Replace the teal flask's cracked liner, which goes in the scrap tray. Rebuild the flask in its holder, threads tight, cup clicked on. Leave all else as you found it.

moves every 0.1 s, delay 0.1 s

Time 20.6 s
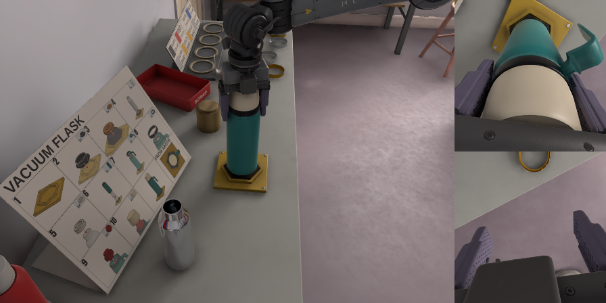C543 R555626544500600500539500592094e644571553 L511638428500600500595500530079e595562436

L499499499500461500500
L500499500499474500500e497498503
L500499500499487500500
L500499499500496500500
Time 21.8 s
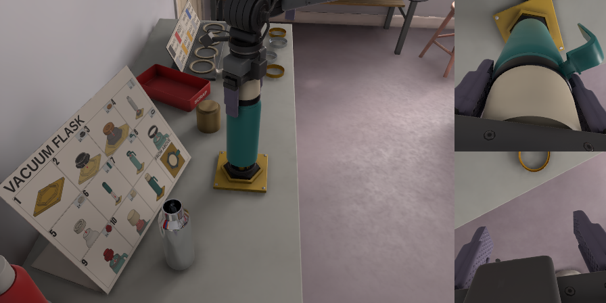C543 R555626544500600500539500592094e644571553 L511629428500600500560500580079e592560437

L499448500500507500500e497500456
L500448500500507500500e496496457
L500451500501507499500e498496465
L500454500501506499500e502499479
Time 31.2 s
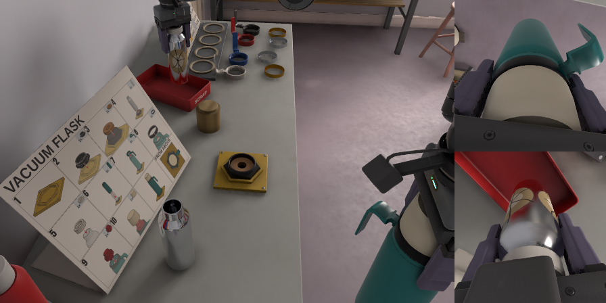C543 R463643517501600500585500552062e544582482 L560603314500600500511500599079e629571362

R499518500e500520500 L499517500e500519499
R499519500e500520500 L500518500e500520500
R500516500e500520501 L500516500e500519499
R500510500e501518502 L500510500e500517497
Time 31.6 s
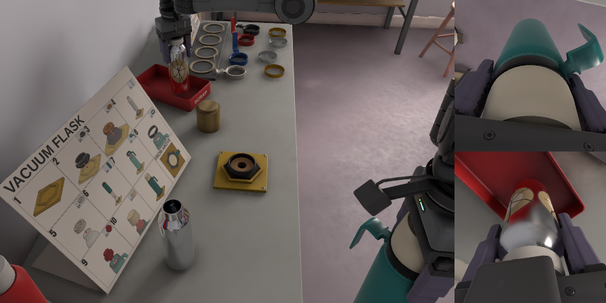C543 R463652517500600500585500552062e544591482 L560611314500600500511500599079e629580362

hold
hold
L499499499
R500501499
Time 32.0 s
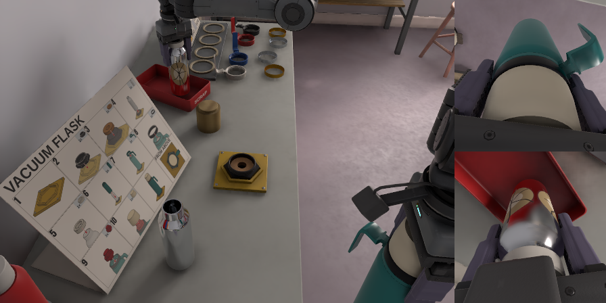C543 R463653517500600500585500552062e544596482 L560613314500600500511500599079e629584361

hold
R500502500
R500506500
R500510499
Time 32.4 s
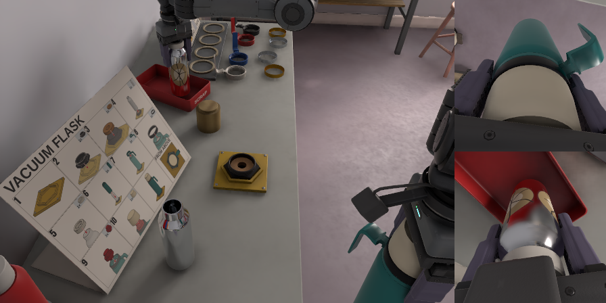C543 R463654517500600500585500552062e544596482 L559613314500600500511500599079e629584361

R500510499
R500506500
hold
R500502500
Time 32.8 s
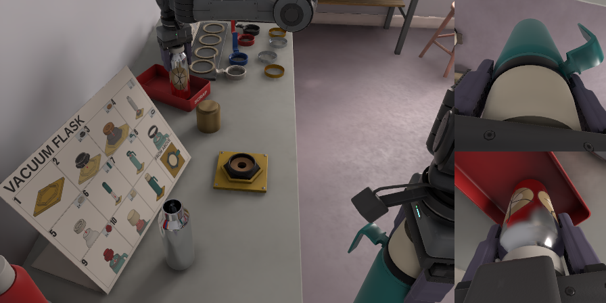C543 R463657516500600500585500552062e543596481 L559613314500600500511500599079e629584361

hold
hold
R500500500
hold
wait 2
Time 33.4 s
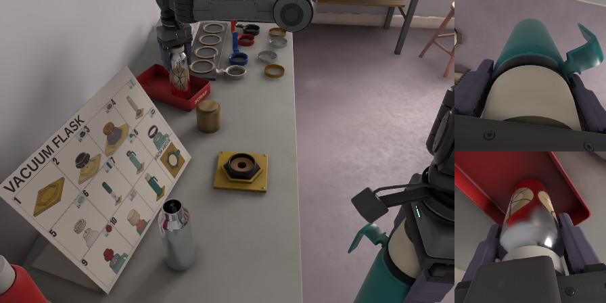C543 R463657516500600500585500552062e543596481 L559613314500600500511500599079e629584361

R500500500500500500511
hold
hold
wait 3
R500498500
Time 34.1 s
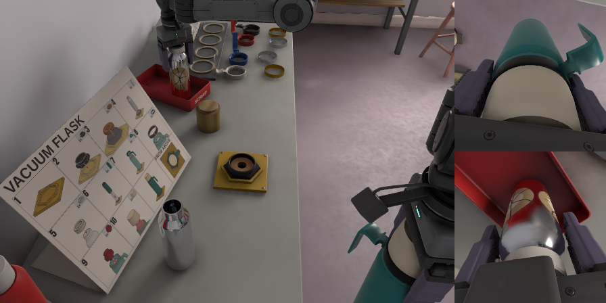C543 R463657517500600500585500552073e543596481 L559613314500600500511500599079e629584361

R500493500
R500485501
R500477501
R500473500
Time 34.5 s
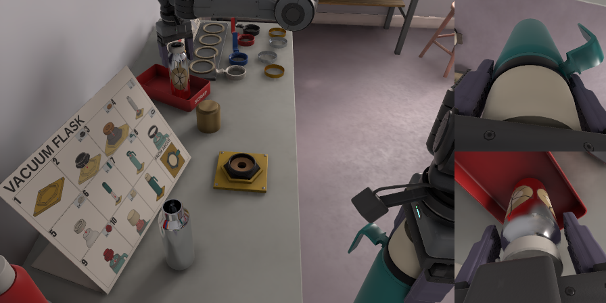C543 R463652517500600500585500552073e544596482 L560613314500600500511500599079e629584361

R500477499
R500484499
R500493500
R499498500
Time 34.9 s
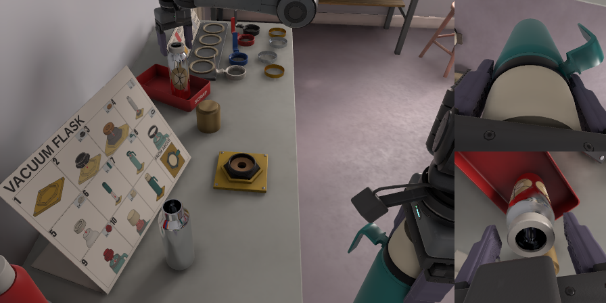C543 R463644517500600500585500552073e546595486 L559613314500600500511500599079e629584361

hold
hold
R501500499500500500472
hold
hold
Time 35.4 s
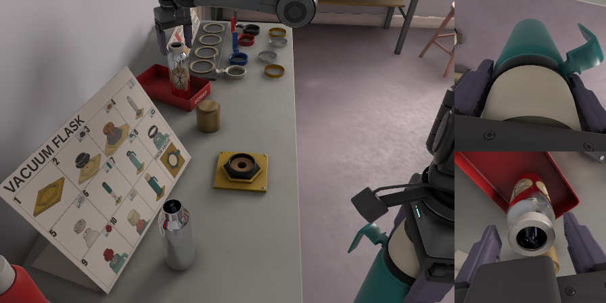C543 R463643517500600500585500552073e546595487 L559613314500600500511500599079e629584361

hold
hold
hold
hold
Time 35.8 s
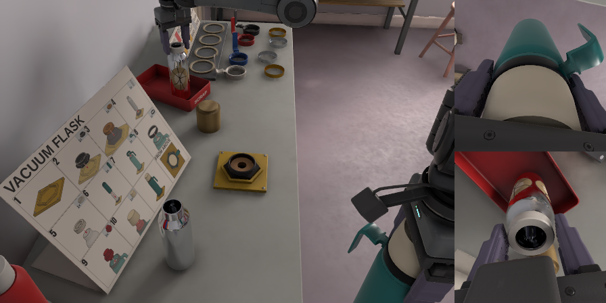C543 R463643517500600500585500552048e546595487 L559613314500600500511500599079e629584361

hold
R500492500
R500482498
R500475491500498500500
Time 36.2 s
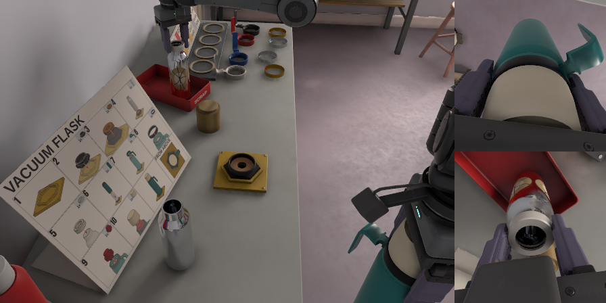C543 R463641516500600500585500552048e546595487 L560613314500600500511500599079e629584361

R502474480500494500500
R503484461500489500500
R505496445499484500500
R505501437499482500500
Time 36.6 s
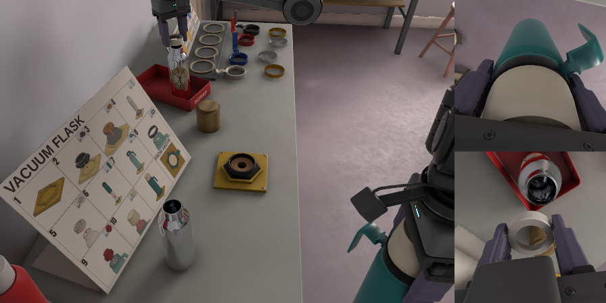C543 R464632504500600501578500563048e549595490 L559613315500600500511500599079e629584361

R505502437500482500500
R504501438500482500500
R504501438499481500500
R504502438499481500500
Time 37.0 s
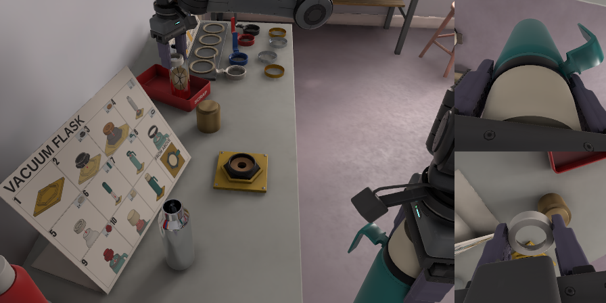C543 R467633476500600501557499582048e553596487 L559613314500600500511500599079e629584361

R504502437499482500500
R504501438500482500500
R504501438500482500500
R505501438499482500500
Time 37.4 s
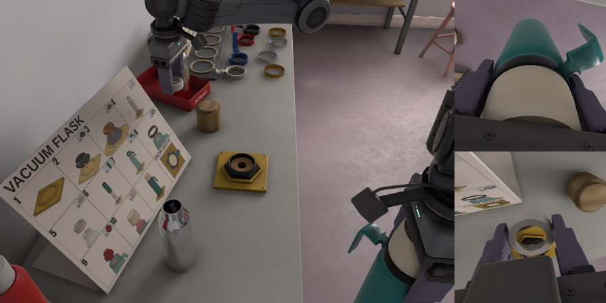C543 R469634448500600501531499595048e551597482 L559613314500600500511500599079e629584361

R505501437499482500500
R504501438500482500500
R504501438500482500500
R504501438499482500500
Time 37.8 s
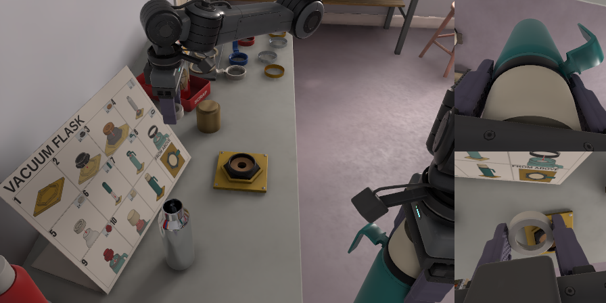C543 R471634420500600501504499600048e544596473 L560613314500600500511500599079e629584361

R505501439499482500500
R505501444499483500500
R504501451499486500500
R503500464500490500500
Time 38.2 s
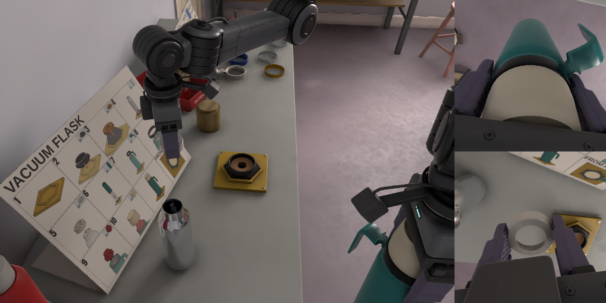C543 R473635394500600501477499597048e538593458 L559613314500600500511500599079e629584361

R501500477500493500500
R500500490
hold
hold
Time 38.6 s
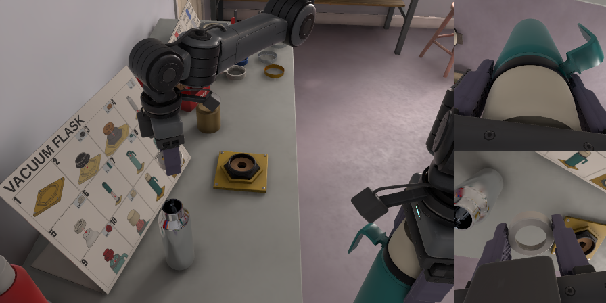C543 R474635386500600501469499595048e535590451 L559613314500600500511500599079e629584361

R501500490
R502500479
R502500469
R502500465
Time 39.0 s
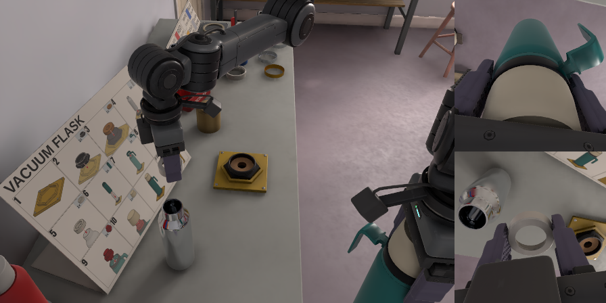C543 R475635380500600501469499595048e534589448 L559613314500600500511500599079e629584361

R502501464
R502503467
R502509478
R501515489
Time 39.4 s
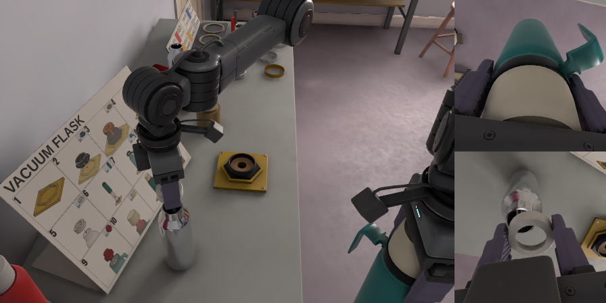C543 R475636365500600501469499595048e531583437 L559613314500600500511500599079e629584361

R501516496
R500513499
R499511500
R500509500
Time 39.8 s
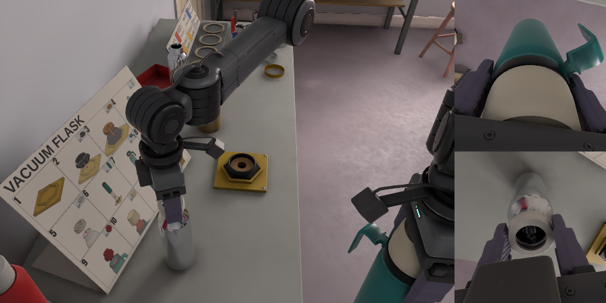C543 R476643363500600501469499595048e531581434 L559613314500600500511500599079e629584361

R500504500
hold
hold
R500500500500500500530
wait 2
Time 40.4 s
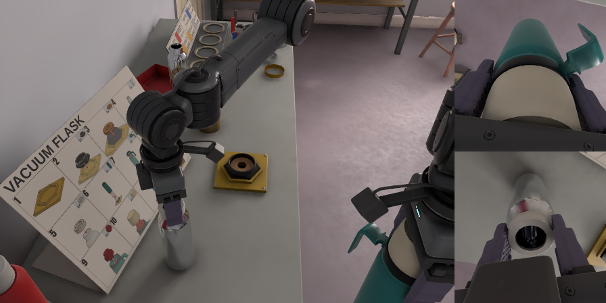C543 R476644363500600500469500595048e531581434 L559613314500600500511500599079e629584361

hold
hold
hold
R499504500
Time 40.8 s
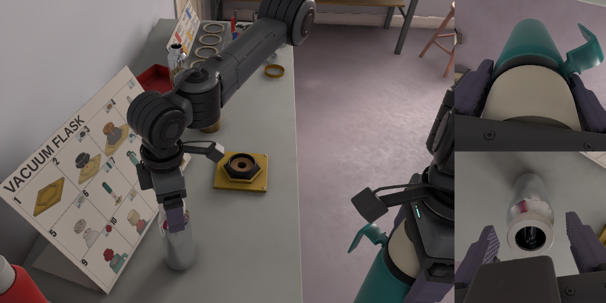C543 R476644363500600500469500595078e531581434 L559613314500600500511500599079e629584361

R499512500
R500520500
R500526499
R500526499
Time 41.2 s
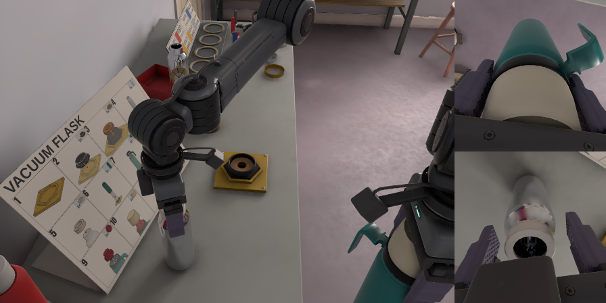C543 R476650363500600501469499595078e531581433 L559613314500600500511500599079e629584361

R500519499
R500511500
hold
hold
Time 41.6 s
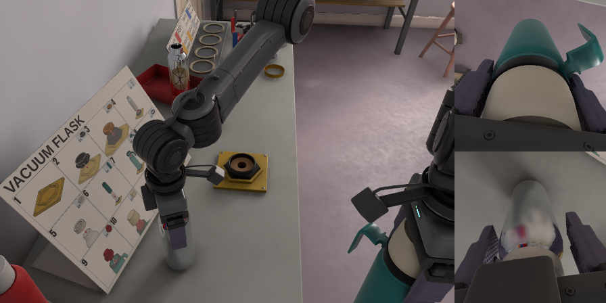C543 R476658363500600501469499595078e530579431 L559613314500600500511500599079e629584361

R500500500500500500479
hold
hold
R500500499
hold
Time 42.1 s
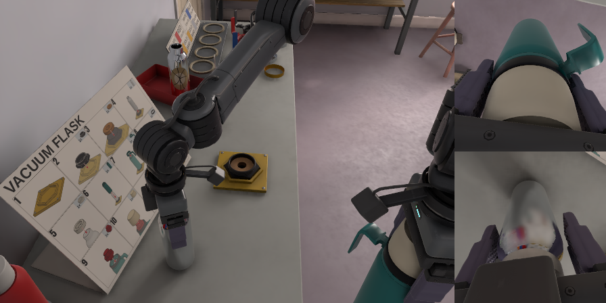C543 R476659363500600500469499595066e530579431 L559613314500600500511500599079e629584361

hold
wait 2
R500498500 L500497500
R500492500e500492500 L500491500e500492500
R499484499e500482500 L500483499e500483500
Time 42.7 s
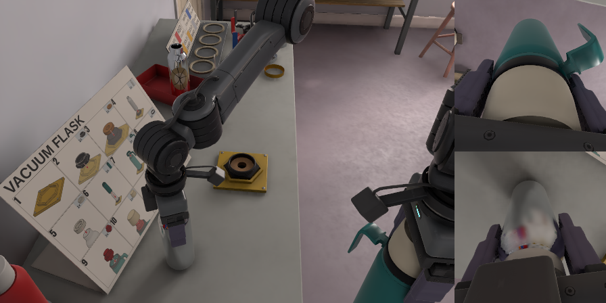C543 R476658363500600501469499595063e530579431 L560613314500600500511500599079e629584361

R498476498e500479500 L499477499e500478499
R499472500e501482502 L499473500e500478498
R500476500e501481502 L500475500e500479498
R500480500e500480500 L500479500e500480499
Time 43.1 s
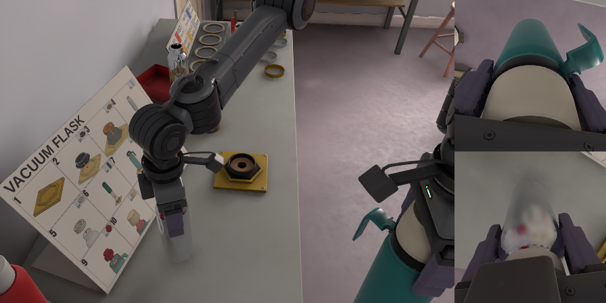C543 R476649363500600500469500595063e530571431 L559603314500600500511500599079e629575361

R500480500e501480500 L500480500e500480500
R500479499e501480500 L500479500e500480500
R500481499e500480500 L500480500e500480500
R500485500e499479499 L500485500e500481502
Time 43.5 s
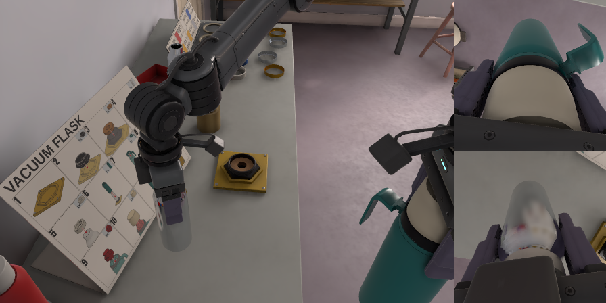C543 R476640363500600500469500595063e530562431 L560594314500600500511500599079e629566361

Re499485499 L500493500e500488503
L499498500
hold
L500498499
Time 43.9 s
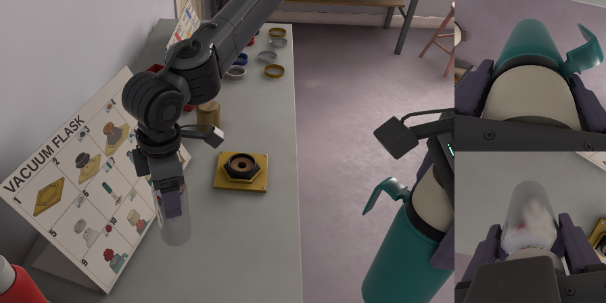C543 R476636363500600501469499595063e530556431 L559591315500600500511500599079e629561362

hold
R500499500
R504499507
R509500517
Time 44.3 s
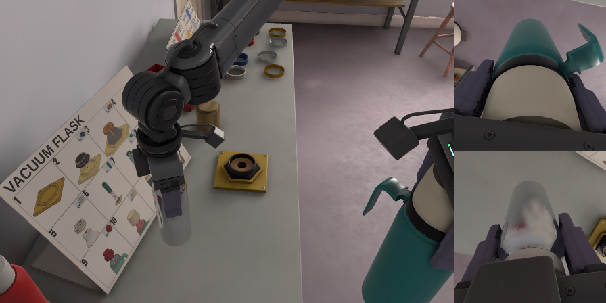C543 R476636363500600500469500595063e530556431 L559590314500600500511500599079e629561361

R516504530500499500500
R521504539
R524505544
R524505545
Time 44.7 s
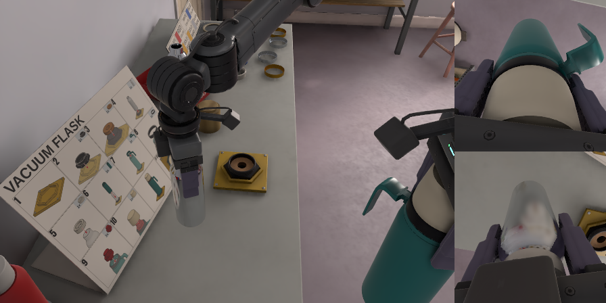C543 R484637378500600500468500595063e539566444 L560590314500600500511500599079e629561361

R524504545
R524504544
R525504544
R525504545
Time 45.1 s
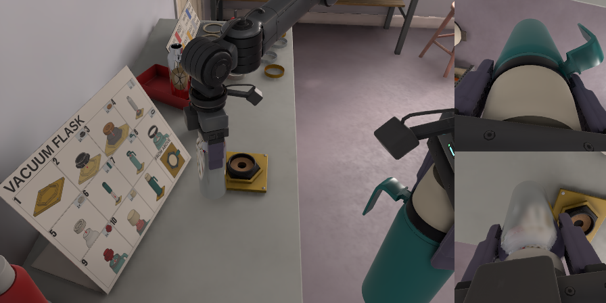C543 R495639398500600500469500595063e552574464 L560590314500600500511500599079e629561361

R524504545
R524505545
R523505541
R520505537
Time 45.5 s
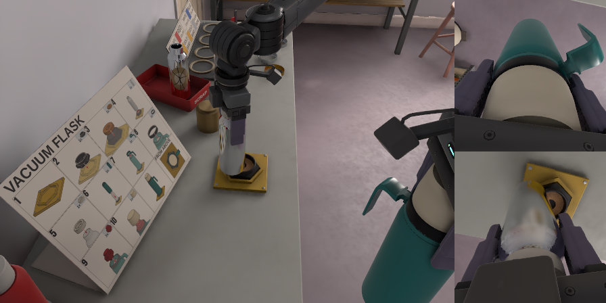C543 R506642418500600500468500595063e566574481 L560590314500600500511500599079e629561361

R514510526
R508516514
R503516504
R500513500
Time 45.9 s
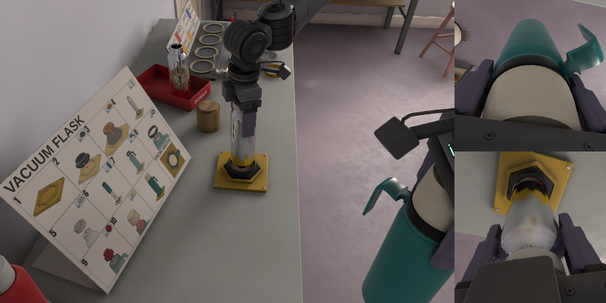C543 R511647428500600500469500595063e576572488 L560590314500600500511500599079e629561361

R499511499
R500508499
R500504500
hold
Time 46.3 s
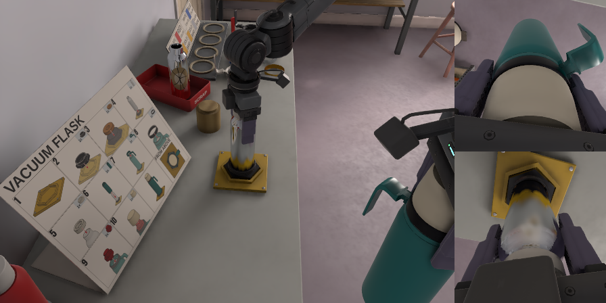C543 R511652428500600500468500595063e576573486 L560590314500600500511500599079e629561361

hold
hold
R500500499499500500510
hold
R500500500
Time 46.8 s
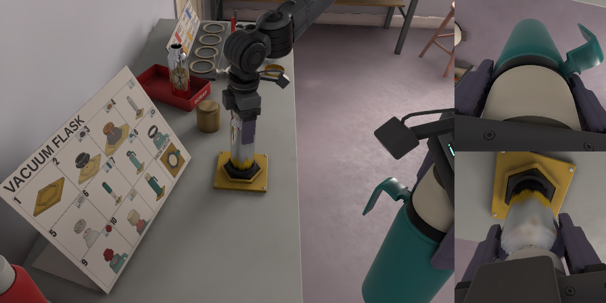C543 R511652428500600500468500595063e576572486 L559590314500600500511500599079e629561361

hold
hold
hold
R500499500
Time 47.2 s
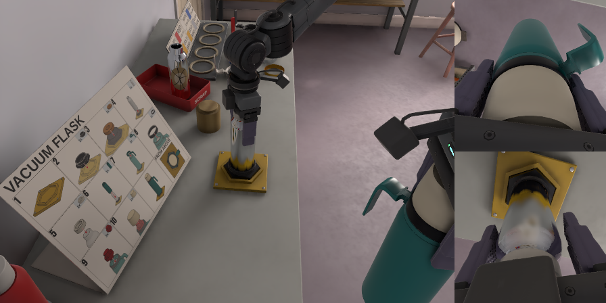C543 R511652428500600499468500595073e577572486 L560590314500600500511500599079e629561361

R500492500
R500483500
R499472500
R500463500
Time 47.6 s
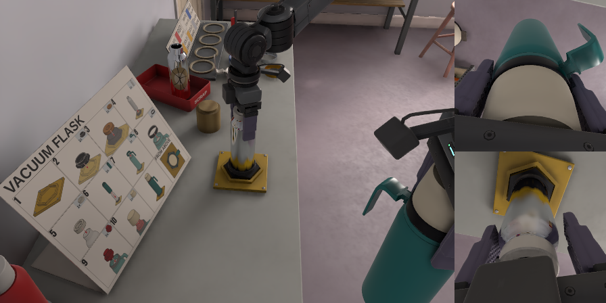C543 R511646428500600499469501595073e577572487 L560590314500600500511500599079e629561361

R500460499
R500462499
R499470500
R500481500
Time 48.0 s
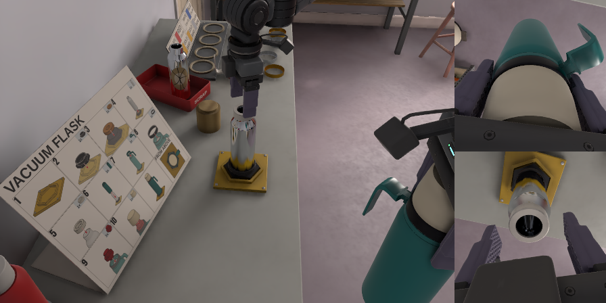C543 R511629428500600499468501595073e576572491 L559590314500600500511500599079e629561361

R501491500
hold
R500500500
hold
hold
